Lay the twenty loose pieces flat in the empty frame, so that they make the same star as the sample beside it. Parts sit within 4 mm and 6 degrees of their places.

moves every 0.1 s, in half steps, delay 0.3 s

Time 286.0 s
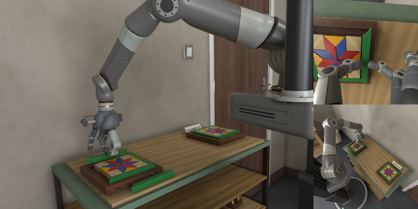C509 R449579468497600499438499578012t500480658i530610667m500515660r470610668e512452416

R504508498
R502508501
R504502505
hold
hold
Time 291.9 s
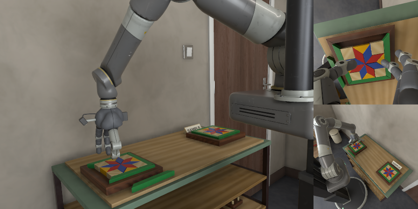C509 R457573448499600500459499591067t500465658i530590677m500556674r470624657e519443399

Ri500494500m500506501e508482547
Ri500494500m500506501e508484547
Ri500494500m500506501e509486546
Rm500506501e509488546
Rm500505500e509490546
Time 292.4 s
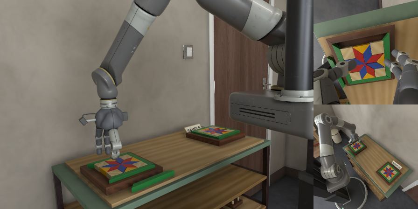C509 R457573448499600500459499591077t500465658i530581678m500565677r470624657e521437412

Rm500503500e509492546
Re508494545
R501500498e509496543
R504500490500504500500e507494523
R508500479499510502500
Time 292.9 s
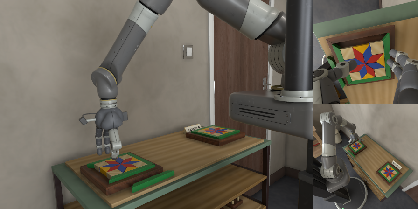C509 R457573448499600500459499591085t500465658i530575678m500574678r470624657e523434425

R510498464499514502500
R516500456500516500500
R518500452499520502500
R521498443499524502500
R522498434499526502500
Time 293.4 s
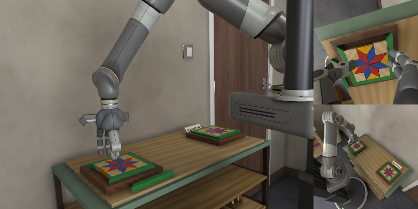C509 R458573443498600500465499594086t500465657i530575678m500574678r470624657e525432428

R525500426499528502500
R526498424499530502500
R528498424501532503500
R527498425501532503500
R526498424499530502500
